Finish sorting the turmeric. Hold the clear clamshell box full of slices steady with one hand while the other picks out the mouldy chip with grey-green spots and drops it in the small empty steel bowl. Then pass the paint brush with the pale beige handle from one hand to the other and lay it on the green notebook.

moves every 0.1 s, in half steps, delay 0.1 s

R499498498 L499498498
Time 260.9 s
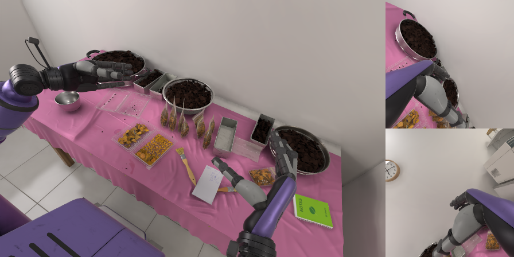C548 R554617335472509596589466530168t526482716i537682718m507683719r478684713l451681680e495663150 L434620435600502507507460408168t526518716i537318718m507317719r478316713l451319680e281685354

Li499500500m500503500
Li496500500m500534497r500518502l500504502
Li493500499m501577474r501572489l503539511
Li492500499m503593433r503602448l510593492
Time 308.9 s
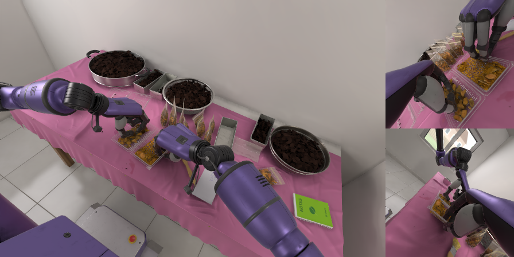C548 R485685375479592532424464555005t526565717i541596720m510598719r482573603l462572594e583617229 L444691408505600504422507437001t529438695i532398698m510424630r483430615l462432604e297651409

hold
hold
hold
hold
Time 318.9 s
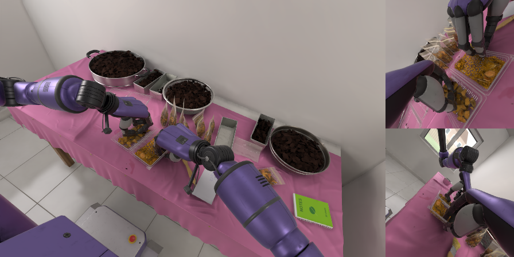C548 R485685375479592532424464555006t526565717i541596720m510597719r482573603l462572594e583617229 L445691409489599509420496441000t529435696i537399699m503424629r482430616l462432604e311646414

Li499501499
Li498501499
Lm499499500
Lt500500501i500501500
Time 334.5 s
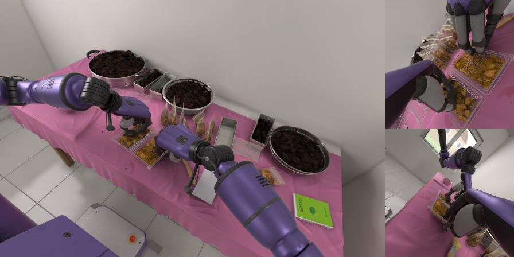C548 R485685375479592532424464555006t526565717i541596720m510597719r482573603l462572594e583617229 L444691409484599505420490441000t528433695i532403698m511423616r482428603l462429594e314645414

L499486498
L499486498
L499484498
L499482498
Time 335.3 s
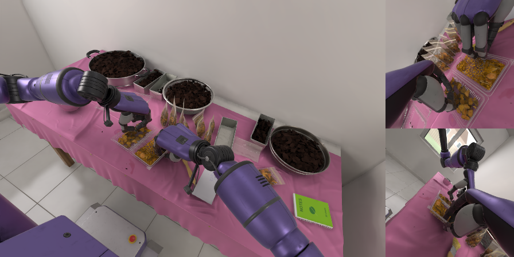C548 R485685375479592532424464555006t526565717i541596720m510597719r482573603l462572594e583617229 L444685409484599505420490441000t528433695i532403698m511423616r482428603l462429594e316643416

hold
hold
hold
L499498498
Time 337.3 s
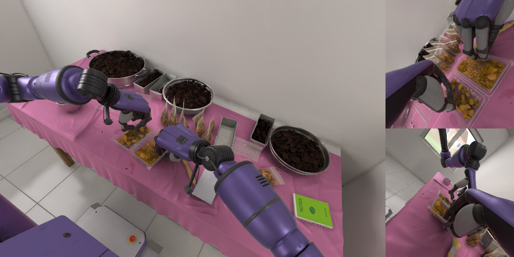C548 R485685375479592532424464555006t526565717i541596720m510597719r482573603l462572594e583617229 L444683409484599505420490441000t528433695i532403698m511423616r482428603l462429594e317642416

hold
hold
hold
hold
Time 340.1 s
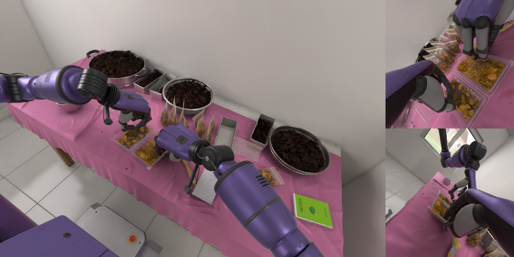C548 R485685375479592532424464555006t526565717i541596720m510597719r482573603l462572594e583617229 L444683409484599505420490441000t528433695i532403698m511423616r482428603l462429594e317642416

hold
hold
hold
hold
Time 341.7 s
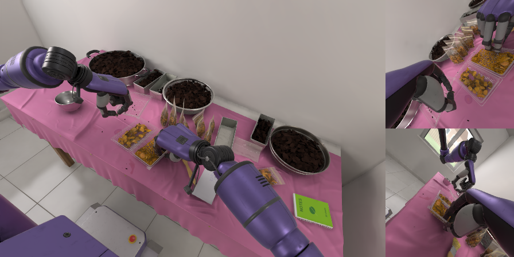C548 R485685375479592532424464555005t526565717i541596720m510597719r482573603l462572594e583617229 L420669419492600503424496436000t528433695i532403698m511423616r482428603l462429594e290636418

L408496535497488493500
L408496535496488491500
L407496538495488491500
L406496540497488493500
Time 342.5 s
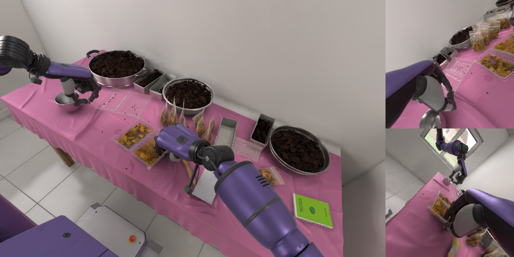C548 R485685375479592532424464555006t526565717i541596720m510597719r482573603l462572594e583617229 L381668436507600499435503424000t528433695i532403698m511423616r482428603l462429594e234616401

L414498533499488492500e427418455
L416500532497488493500
L420504533498490494500
L425512529499494496500
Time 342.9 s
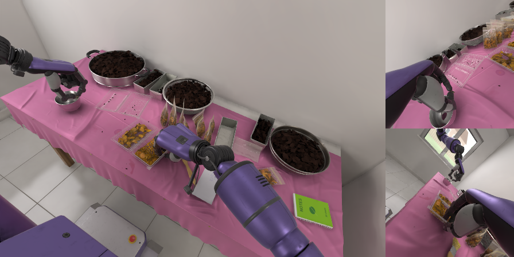C548 R485685375479592532424464555005t526565717i541596720m510597719r482573603l462572594e583617229 L363668443514599497441506419000t528433695i532403698m511423616r482428603l462429594e213592388

L435518525
L442524522
L456524515503496501500
L468522510
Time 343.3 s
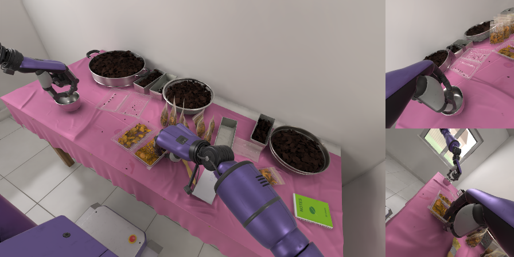C548 R485685375479592532424464555005t526565717i541596720m510597719r482573603l462572594e583617229 L350672449516599497442507419000t528433695i532403698m511423616r482428603l462429594e206571381

L479516506
L490510502
L496504500
hold
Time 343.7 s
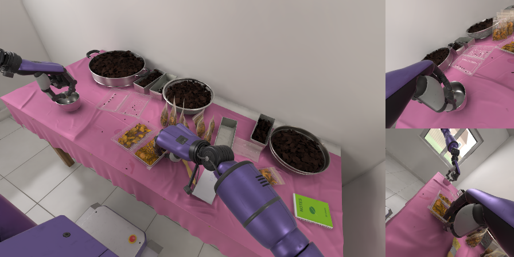C548 R485685375479592532424464555005t526565717i541596720m510597719r482573603l462572594e583617229 L347676450516599498443507418000t528433695i532403698m511423616r482428603l462429594e205567380

hold
hold
hold
hold
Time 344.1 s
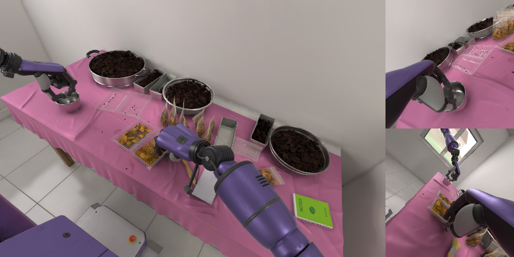C548 R485685375479592532424464555005t526565717i541596720m510597719r482573603l462572594e583617229 L347676450515599498443507418000t528433695i532403698m511423616r482428603l462429594e205568380

hold
L497500499500500500500
hold
Lt500498500i500503499
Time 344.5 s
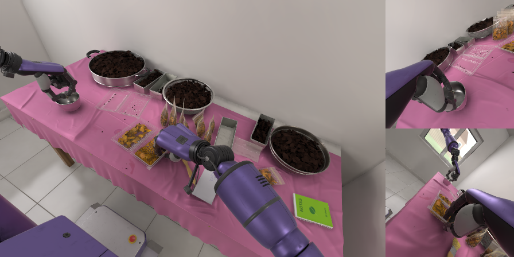C548 R485685375479592532424464555005t526565717i541596720m510597719r482573603l462572594e583617229 L347676450515599498443507418000t528433695i532403698m511423616r482428603l462429594e205568380

Lt500499500i500501500
Lt500501500i500499500l500500501
L497498497t500502500i500497500l500500501
Lt500504500i500496500l501500500
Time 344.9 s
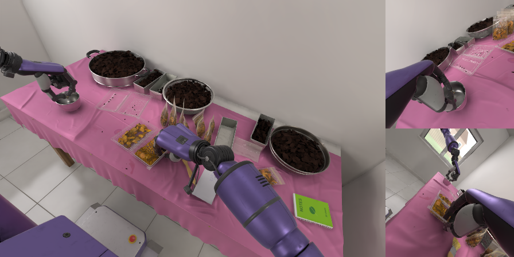C548 R485685375479592532424464555005t526565717i541596720m510597719r482573603l462572594e583617229 L347676450515599498443507418000t528433696i532402698m511423616r482428603l462429594e205568380

Lt501510500i499490500m500500504r500501503l501500503
Lt501514501i498487500m500501509r500499506l501502507
Lm500501510r500500506l501502507
Lt500506500i498495500m500501508r500499505l502502505
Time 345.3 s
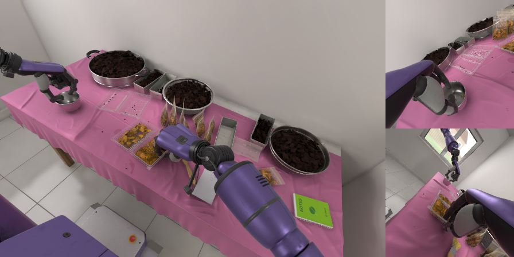C548 R485685375479592532424464555005t526565717i541596720m510597719r482573603l462572594e583617229 L347676450515599498443507418013t529446696i531390698m511424623r482427608l462431599e205568380

L497498499m500500504r500500504l501500503
Lt501500499m500500503r500500503l501500503
Lr500501502
Lr500501502
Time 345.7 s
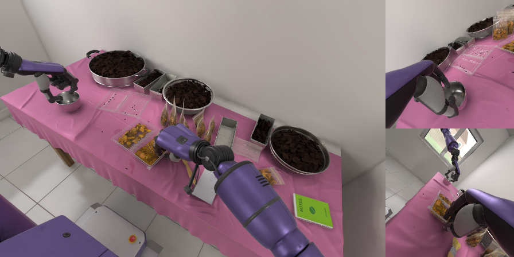C548 R485685375479592532424464555005t526565717i541596720m510597719r482573603l462572594e583617229 L347676450515599498443507418018t529449696i529386698m511424629r482427613l463432604e205568380

Lr500501502
Lr500501502
Lr500501501
hold
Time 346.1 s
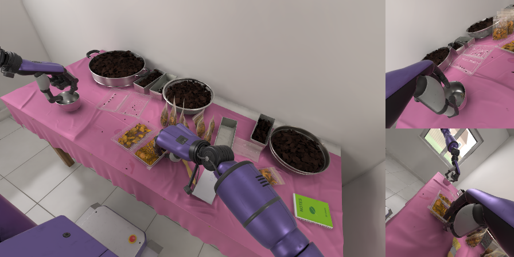C548 R485685375479592532424464555005t526565717i541596720m510597719r482573603l462572594e583617229 L347676450515599498443507418017t530449695i529386698m511424630r483429615l463432604e205568380

hold
hold
hold
hold
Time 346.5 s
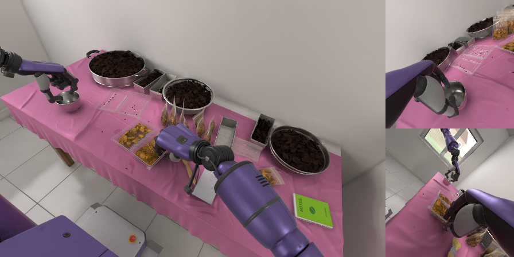C548 R485685375479592532424464555005t526565717i541596720m510597719r482573603l462572594e583617229 L347676450515599498443507418017t530449695i529386698m511424630r483429615l463432604e205568380

hold
hold
hold
hold
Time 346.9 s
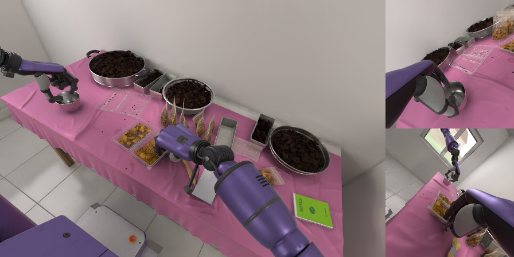C548 R485685375479592532424464555005t526565717i541596720m510597719r482573603l462572594e583617229 L347676450515599498443507418017t530449695i529386698m511424630r483429615l463432604e205568380

hold
hold
hold
hold
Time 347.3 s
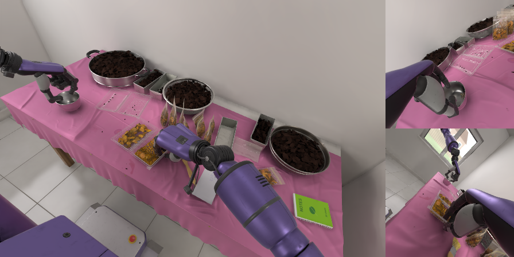C548 R485685375479592532424464555005t526565717i541596720m510597719r482573603l462572594e583617229 L347676450515599498443507418017t530449695i529386698m511424630r483429615l463432604e205568380

hold
hold
hold
hold
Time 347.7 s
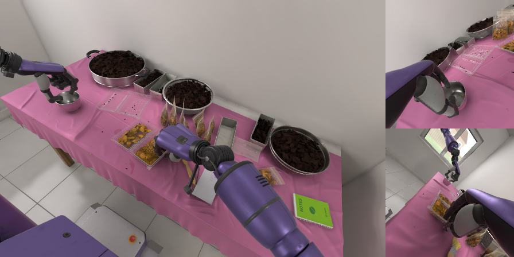C548 R485685375479592532424464555005t526565717i541596720m510597719r482573603l462572594e583617229 L347676450515599498443507418017t530449695i529386698m511424630r483429615l463432604e205568380

hold
hold
hold
hold
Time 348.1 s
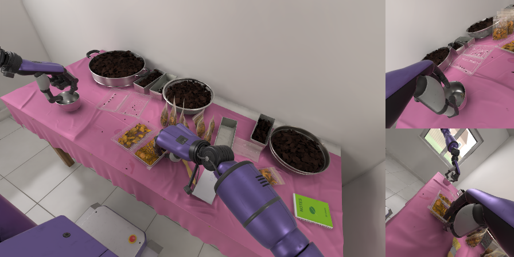C548 R485685375479592532424464555005t526565717i541596720m510597719r482573603l462572594e583617229 L347676450515599498443507418017t530449695i529386698m511424630r483429615l463432604e205568380

hold
hold
hold
hold
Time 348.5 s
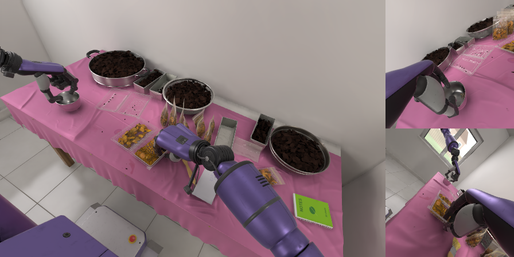C548 R485685375479592532424464555005t526565717i541596720m510597719r482573603l462572594e583617229 L347676450515599498443507418017t530449695i529386698m511424630r483429615l463432604e205568380

hold
hold
hold
hold
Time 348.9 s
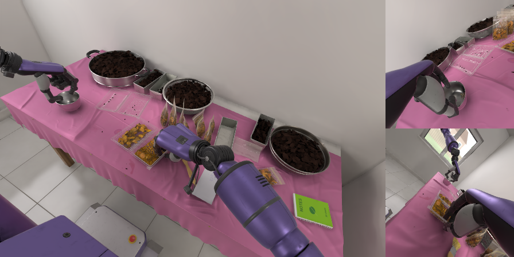C548 R485685375479592532424464555005t526565717i541596720m510597719r482573603l462572594e583617229 L347676450515599498443507418017t530449695i529386698m511424630r483429615l463432604e205568380

hold
hold
hold
hold
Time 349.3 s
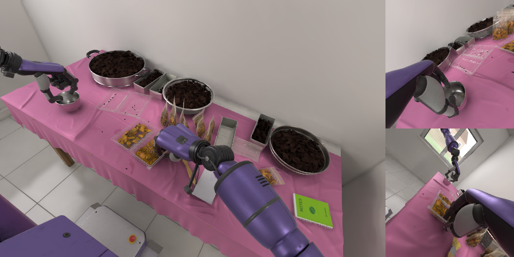C548 R485685375479592532424464555005t526565717i541596720m510597719r482573603l462572594e583617229 L347676450515599498443507418017t530449695i529386698m511424630r483429615l463432604e205568380

hold
hold
hold
hold
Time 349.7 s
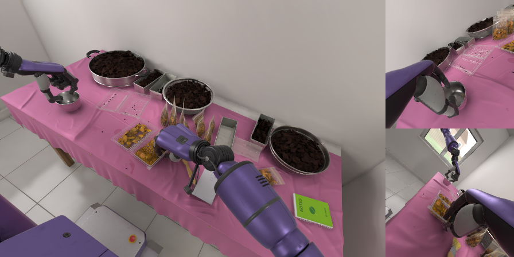C548 R485685375479592532424464555005t526565717i541596720m510597719r482573603l462572594e583617229 L347676450515599498443507418017t530449695i529386698m511424630r483429615l463432604e205568380

hold
hold
hold
hold
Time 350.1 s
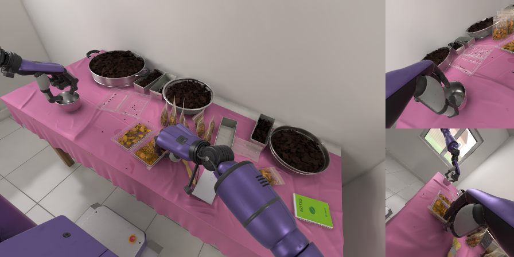C548 R485685375479592532424464555005t526565717i541596720m510597719r482573603l462572594e583617229 L347676450515599498443507418017t530449695i529386698m511424630r483429615l463432604e205568380

hold
hold
hold
hold
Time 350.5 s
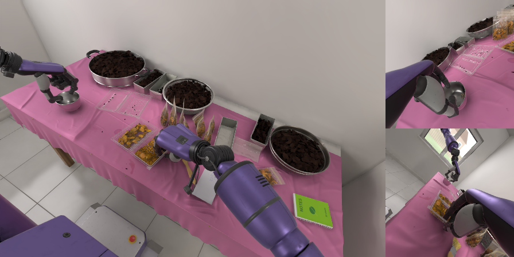C548 R485685375479592532424464555005t526565717i541596720m510597719r482573603l462572594e583617229 L347676450515599498443507418017t530449695i529386698m511424630r483429615l463432604e205568380

hold
hold
hold
hold
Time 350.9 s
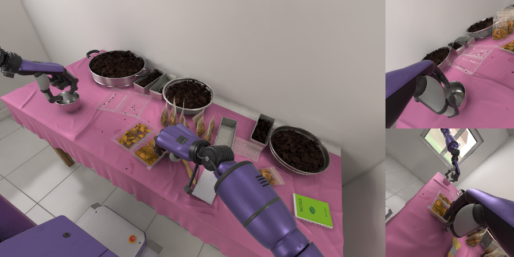C548 R485685375479592532424464555005t526565717i541596720m510597719r482573603l462572594e583617229 L347676450515599498443507418017t530449695i529386698m511424630r483429615l463432604e205568380

hold
hold
hold
hold
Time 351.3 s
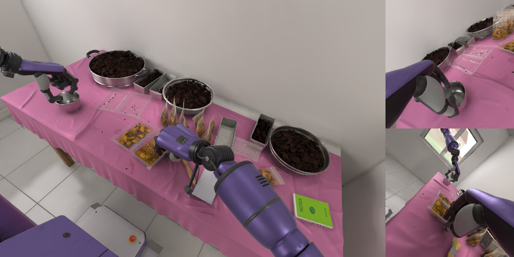C548 R485685375479592532424464555005t526565717i541596720m510597719r482573603l462572594e583617229 L347676450515599498443507418017t530449695i529386698m511424630r483429615l463432604e205568380

hold
hold
hold
hold
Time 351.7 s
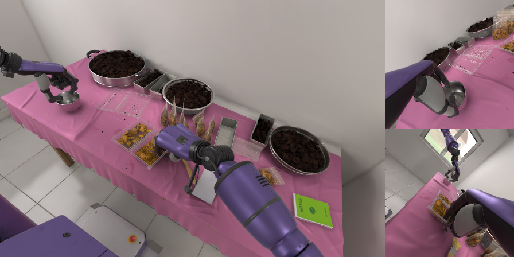C548 R485685375479592532424464555005t526565717i541596720m510597719r482573603l462572594e583617229 L347676450515599498443507418017t530449695i529386698m511424630r483429615l463432604e205568380

hold
hold
hold
hold
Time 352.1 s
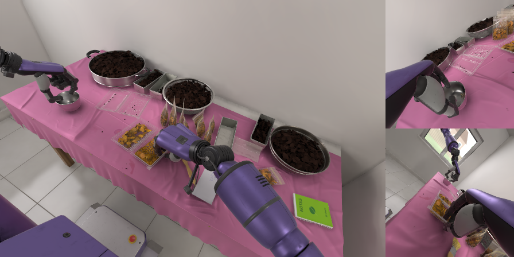C548 R485685375479592532424464555005t526565717i541596720m510597719r482573603l462572594e583617229 L347676450515599498443507418017t530449695i529386698m511424630r483429615l463432604e205568380

hold
hold
hold
hold
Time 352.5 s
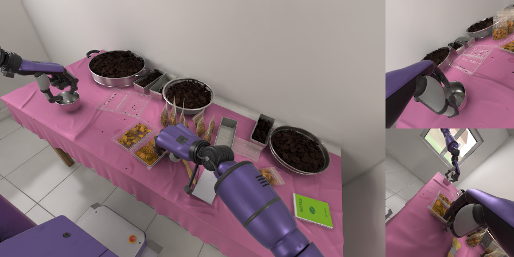C548 R485685375479592532424464555005t526565717i541596720m510597719r482573603l462572594e583617229 L347676450515599498443507418017t530449695i529386698m511424630r483429615l463432604e205568380

hold
hold
hold
hold
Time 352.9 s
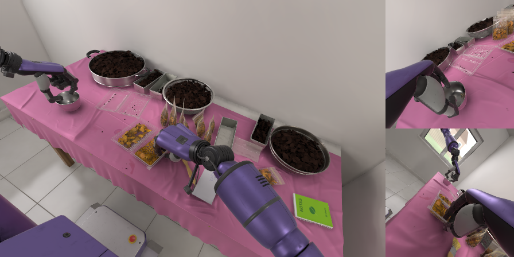C548 R485685375479592532424464555005t526565717i541596720m510597719r482573603l462572594e583617229 L347676450515599498443507418017t530449695i529386698m511424630r483429615l463432604e205568380

hold
hold
hold
hold
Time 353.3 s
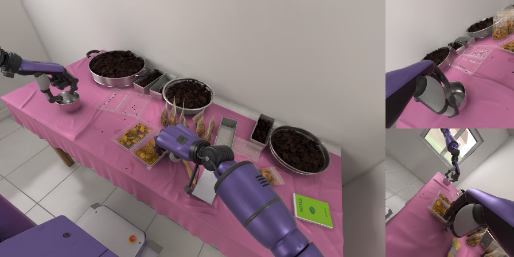C548 R485685375479592532424464555005t526565717i541596720m510597719r482573603l462572594e583617229 L347676450515599498443507418017t530449695i529386698m511424630r483429615l463432604e205568380

hold
hold
hold
hold
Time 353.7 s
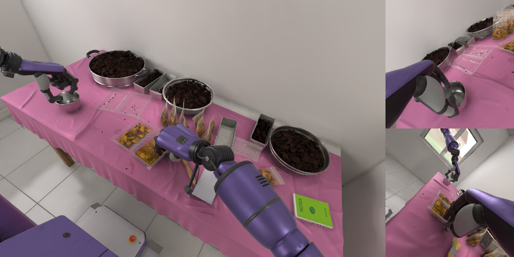C548 R485685375479592532424464555005t526565717i541596720m510597719r482573603l462572594e583617229 L347676450515599498443507418017t530449695i529386698m511424630r483429615l463432604e205568380

hold
hold
hold
hold
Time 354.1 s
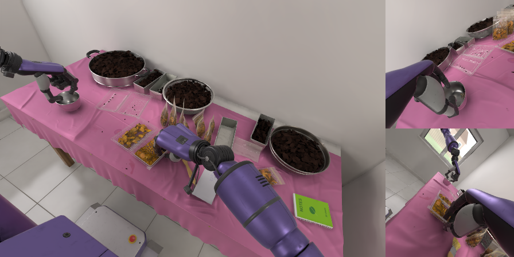C548 R485685375479592532424464555005t526565717i541596720m510597719r482573603l462572594e583617229 L347676450515599498443507418017t530449695i529386698m511424630r483429615l463432604e205568380

hold
hold
hold
hold
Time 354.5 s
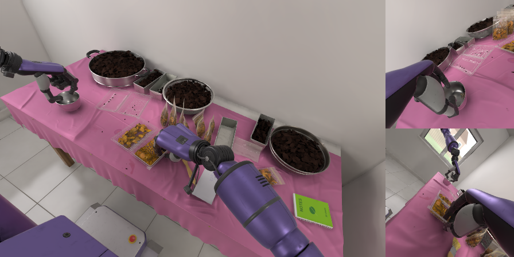C548 R485685375479592532424464555005t526565717i541596720m510597719r482573603l462572594e583617229 L347676450515599498443507418017t530449695i529386698m511424630r483429615l463432604e205568380

hold
hold
hold
hold
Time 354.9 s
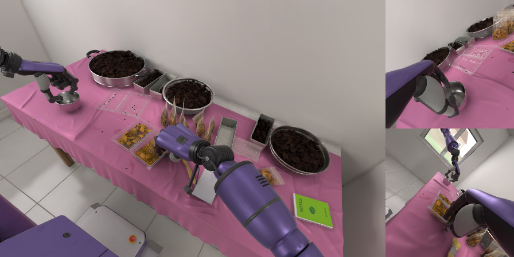C548 R485685375479592532424464555005t526565717i541596720m510597719r482573603l462572594e583617229 L347676450515599498443507418017t530449695i529386698m511424630r483429615l463432604e205568380

hold
hold
hold
hold
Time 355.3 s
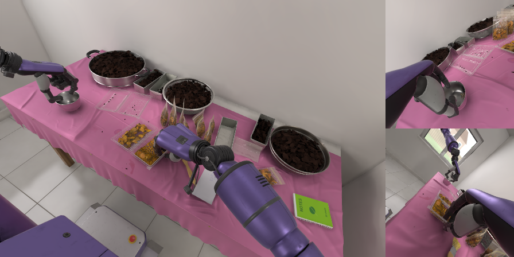C548 R485685375479592532424464555005t526565717i541596720m510597719r482573603l462572594e583617229 L347676450515599498443507418017t530449695i529386698m511424630r483429615l463432604e205568380

hold
hold
hold
hold
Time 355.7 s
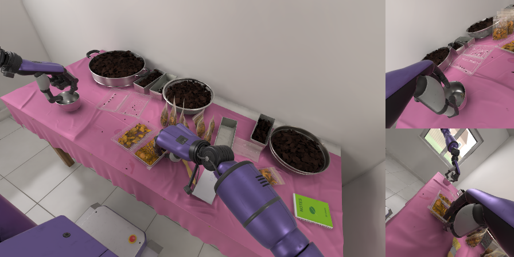C548 R485685375479592532424464555005t526565717i541596720m510597719r482573603l462572594e583617229 L347676450515599498443507418017t530449695i529386698m511424630r483429615l463432604e205568380

hold
hold
hold
hold
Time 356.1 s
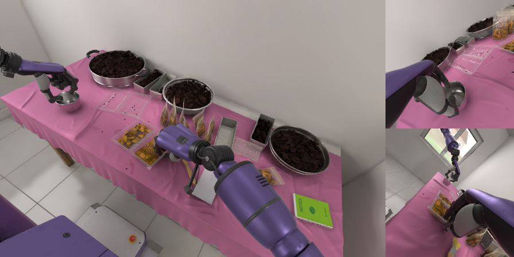C548 R485685375479592532424464555005t526565717i541596720m510597719r482573603l462572594e583617229 L347676450515599498443507418017t530449695i529386698m511424630r483429615l463432604e205568380

hold
L499492496
L502484495
L508474493
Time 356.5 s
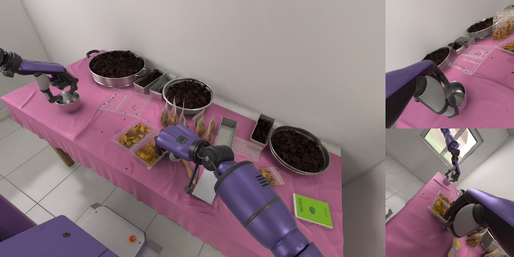C548 R485685375479592532424464555005t526565717i541596720m510597719r482573603l462572594e583617229 L347675450515599498443507418017t530449695i529386698m511424630r483429615l463432604e205568380

L519468488
L537470479497500503500
L553476471496500506500
L566488466496502506500
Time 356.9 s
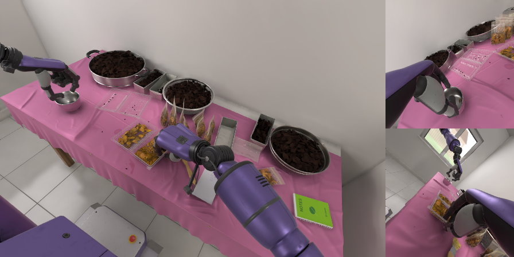C548 R485685375479592532424464555005t526565717i541596720m510597719r482573603l462572594e583617229 L353669447514599496444505418017t530449695i529386698m511424630r483429615l463432604e206572381

L574498463498504505500
L578504462496504506500
L579506461496502506500e600640565
L582506458496502506500
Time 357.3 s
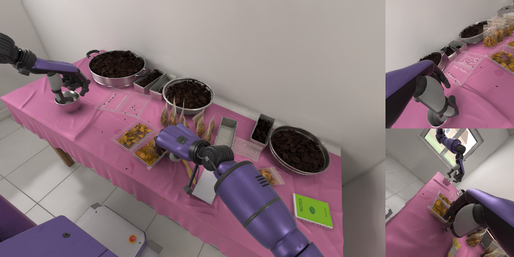C548 R485685375479592532424464555005t526565717i541596720m510597719r482573603l462572594e583617229 L369668439510599493443500418017t530449695i529386698m511424630r483429615l463432604e217599391

L586504456496504506500
L590504455494504507500
L594504455494504507500
L595504453494504507500
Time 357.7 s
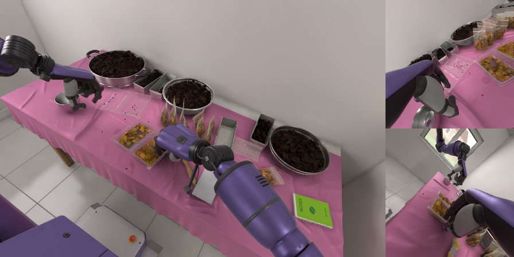C548 R485685375479592532424464555005t526565717i541596720m510597719r482573603l462572594e583617229 L387670430505599489443494418017t530449695i529386698m511424630r483429615l463432604e240621403

L595504453496504506500
L595504453496504506500e639546539
L593504452496504506500e634534532
L590504455496502506500e627530524
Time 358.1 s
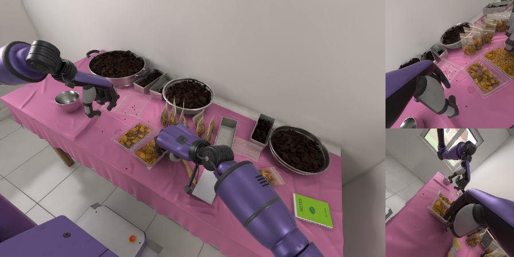C548 R485685375479592532424464555006t526565717i541596720m510597719r482573603l462572594e583617229 L408671420499599485442487420017t530449695i529386698m511424630r483429615l463432604e270635413

L590508455495502504500
L590512455497502503500
L588518456498502501500
L582524456499502498500
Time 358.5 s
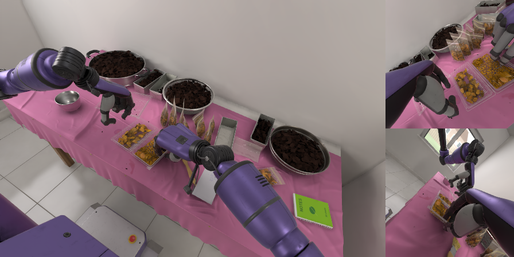C548 R485685375479592532424464555005t526565717i541596720m510597719r482573603l462572594e583617229 L428674410494598481442481421017t530449695i529386698m511424630r483429615l463432604e298641417

L569534461499502498500
L557538470e544520487
L539534479
L521526488
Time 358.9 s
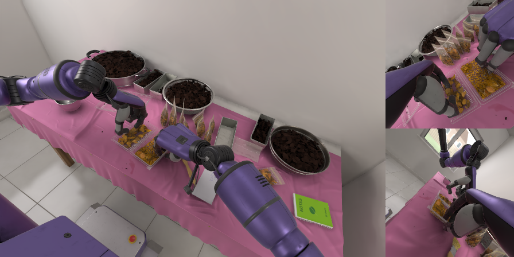C548 R485685375479592532424464555005t526565717i541596720m510597719r482573603l462572594e583617229 L443682402492598480441479422017t530449695i529386698m511424630r483429615l463432604e315645414

L508516493
L501510497
hold
hold
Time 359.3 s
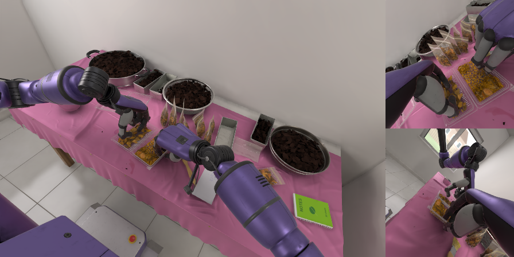C548 R485685375479592532424464555005t526565717i541596720m510597719r482573603l462572594e583617229 L445685401493598480441480422017t530449695i529386698m511424630r483429615l463432604e317647413

hold
hold
hold
hold
